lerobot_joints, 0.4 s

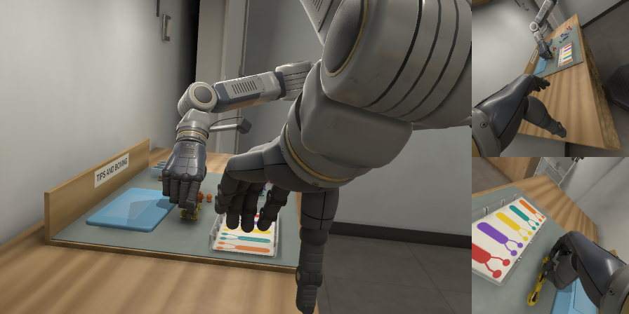R joints 27 76 -96 68 115 -58 -65, 514 -25 24, 0 3 -100, -7 100 3, 0, tips 17 35 106, 19 56 108, 7 43 71, -10 41 62, -22 39 57. L joints 16 107 113 90 -96 -115 -165, 349 393 145, 8 -18 -98, -40 89 -20, 96, tips 15 12 123, 21 -106 124, 4 -106 125, -13 -107 122, -28 -104 102. Torso joints 509. Base. Camera 358 780 313, 10 -97 -21, -99 -11 8
{"right_j1.pos": 26.8, "right_j2.pos": 76.4, "right_j3.pos": -96.4, "right_j4.pos": 67.8, "right_j5.pos": 115.1, "right_j6.pos": -57.8, "right_j7.pos": -65.3, "right_grip.pos": 0, "right_thumb_x.pos": 16.9, "right_thumb_y.pos": 34.9, "right_thumb_z.pos": 106.0, "right_index_x.pos": 18.6, "right_index_y.pos": 55.6, "right_index_z.pos": 108.0, "right_middle_x.pos": 6.7, "right_middle_y.pos": 43.3, "right_middle_z.pos": 70.6, "right_ring_x.pos": -9.8, "right_ring_y.pos": 41.1, "right_ring_z.pos": 62.2, "right_little_x.pos": -21.7, "right_little_y.pos": 39.4, "right_little_z.pos": 56.7, "left_j1.pos": 15.6, "left_j2.pos": 107.1, "left_j3.pos": 113.0, "left_j4.pos": 90.5, "left_j5.pos": -95.6, "left_j6.pos": -115.0, "left_j7.pos": -164.6, "left_grip.pos": 100, "left_thumb_x.pos": 15.1, "left_thumb_y.pos": 12.0, "left_thumb_z.pos": 123.1, "left_index_x.pos": 21.1, "left_index_y.pos": -105.7, "left_index_z.pos": 124.2, "left_middle_x.pos": 4.0, "left_middle_y.pos": -106.2, "left_middle_z.pos": 125.3, "left_ring_x.pos": -12.5, "left_ring_y.pos": -106.9, "left_ring_z.pos": 121.5, "left_little_x.pos": -28.1, "left_little_y.pos": -104.4, "left_little_z.pos": 102.2, "t1.pos": 509.3, "forward.pos": 0.0, "left.pos": 0.0, "turn_left.pos": 0.0}

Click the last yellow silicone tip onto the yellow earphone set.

{"right_j1.pos": 26.8, "right_j2.pos": 76.4, "right_j3.pos": -96.4, "right_j4.pos": 67.8, "right_j5.pos": 115.1, "right_j6.pos": -57.8, "right_j7.pos": -65.3, "right_grip.pos": 8, "right_thumb_x.pos": 16.9, "right_thumb_y.pos": 30.9, "right_thumb_z.pos": 106.5, "right_index_x.pos": 17.7, "right_index_y.pos": 63.2, "right_index_z.pos": 108.0, "right_middle_x.pos": 6.7, "right_middle_y.pos": 43.3, "right_middle_z.pos": 72.1, "right_ring_x.pos": -9.8, "right_ring_y.pos": 41.1, "right_ring_z.pos": 63.7, "right_little_x.pos": -21.7, "right_little_y.pos": 39.4, "right_little_z.pos": 58.2, "left_j1.pos": 15.6, "left_j2.pos": 107.1, "left_j3.pos": 113.0, "left_j4.pos": 90.5, "left_j5.pos": -95.6, "left_j6.pos": -115.0, "left_j7.pos": -164.5, "left_grip.pos": 100, "left_thumb_x.pos": 15.1, "left_thumb_y.pos": 12.0, "left_thumb_z.pos": 123.1, "left_index_x.pos": 21.1, "left_index_y.pos": -105.7, "left_index_z.pos": 124.2, "left_middle_x.pos": 4.0, "left_middle_y.pos": -106.2, "left_middle_z.pos": 125.3, "left_ring_x.pos": -12.5, "left_ring_y.pos": -106.9, "left_ring_z.pos": 121.5, "left_little_x.pos": -28.1, "left_little_y.pos": -104.4, "left_little_z.pos": 102.2, "t1.pos": 509.3, "forward.pos": 0.0, "left.pos": 0.0, "turn_left.pos": 0.0}
